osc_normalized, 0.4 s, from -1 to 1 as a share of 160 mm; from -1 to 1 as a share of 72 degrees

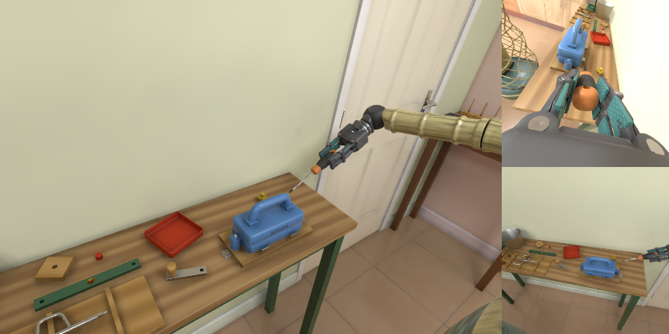R 699 -567 1020, 6 86 -50, 100 -7 0, 32. Base. Camera 191 196 1514, 65 -54 -53, -60 -80 7

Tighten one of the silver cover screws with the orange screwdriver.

[-0.090, 0.235, 0.305, -0.220, 0.010, 0.008, 0.59, 0.000, 0.000, 0.000]
